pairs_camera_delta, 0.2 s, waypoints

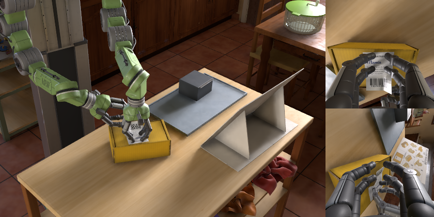R -146 32 1579, 78 37 51, 58 -73 -36, 15, tips 18 -16 147, 18 16 147, -18 16 147, -18 -16 147. L -98 102 1520, -2 82 58, -97 11 -20, 19, tips 19 18 147, 18 -17 147, -18 -18 147, -18 18 147. Base. Camera 1068, 3 -81 -59

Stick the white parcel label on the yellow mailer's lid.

R: position x=-3 y=-2 z=+2 rotation rx=+0.0 ry=+0.0 rz=+0.1 grip=+1 thumb thumb_x=+0 thumb_y=+0 thumb_z=+0 index index_x=+0 index_y=+0 index_z=+0 middle middle_x=+0 middle_y=+0 middle_z=+0 ring ring_x=+0 ring_y=+7 ring_z=-4 | L: position x=-1 y=+6 z=+6 rotation rx=+0.7 ry=-0.1 rz=+0.2 grip=+5 thumb thumb_x=+0 thumb_y=+1 thumb_z=+1 index index_x=+0 index_y=-4 index_z=+2 middle middle_x=+0 middle_y=-3 middle_z=+1 ring ring_x=+0 ring_y=+3 ring_z=+1
